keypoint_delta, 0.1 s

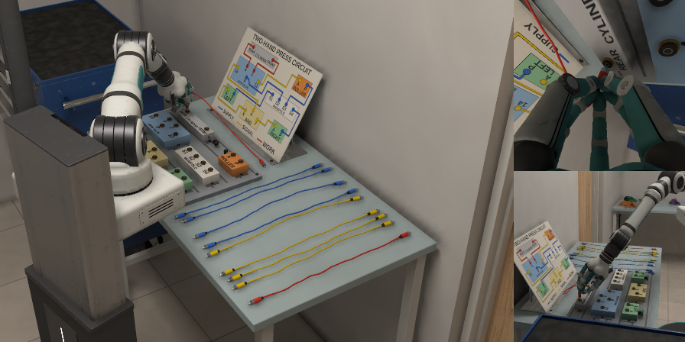R -245 1245 2320, 31 79 53, -70 -19 69, 8, tips 0 -12 147, 11 -3 147, 8 10 147, -6 9 147, -10 -4 147. Base. Camera 1346, 0 55 83, 100 0 0

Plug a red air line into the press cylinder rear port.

R500505500495498505505501494t500502499i499501499m498498499r500485492l508511493
